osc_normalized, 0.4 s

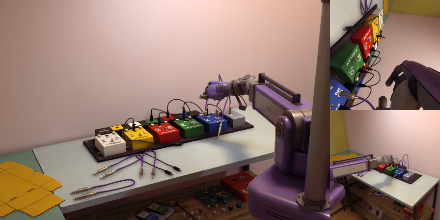R 653 -364 180, 68 -52 -52, 66 74 12, 9, tips 18 28 104, 18 68 105, 6 36 86, -8 31 78, -18 32 70. Base. Camera -401 1165 797, 61 -71 -34, -76 -65 -2

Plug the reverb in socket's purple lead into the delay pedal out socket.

[-0.006, 0.000, -0.227, 0.000, 0.000, 0.000, 0.80, 0.000, 0.000, 0.000, 0.000, 0.000, 0.000, 0.000, 0.000, 0.000, 0.000, 0.000, 0.000, 0.000, 0.000, 0.000, 0.000, 0.000, 0.000]
